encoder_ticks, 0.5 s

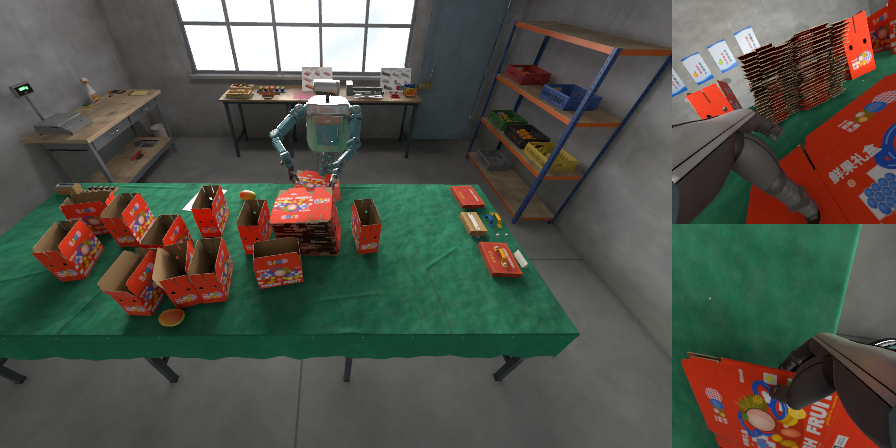R joints 55 44 -59 78 73 -50 147, 625 -220 71, 59 74 -31, -10 -32 -94, 5, tips 16 35 124, 21 55 125, 4 55 125. L joints 60 1 -52 42 7 -27 60, 725 32 56, 33 -32 -89, -94 -7 -33, 96, tips 15 12 123, 21 -105 124, 4 -106 126. Torso joints 286. Base. Camera 2489 98 1322, -74 0 -67, -2 100 1
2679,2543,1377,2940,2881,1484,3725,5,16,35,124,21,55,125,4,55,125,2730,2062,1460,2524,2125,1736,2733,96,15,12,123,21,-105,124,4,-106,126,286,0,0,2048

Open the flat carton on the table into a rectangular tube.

2684,2544,1377,2948,2872,1476,3738,0,16,37,123,21,54,125,4,55,124,2728,2060,1465,2526,2110,1731,2744,96,15,12,123,21,-106,124,4,-107,126,286,0,0,2048
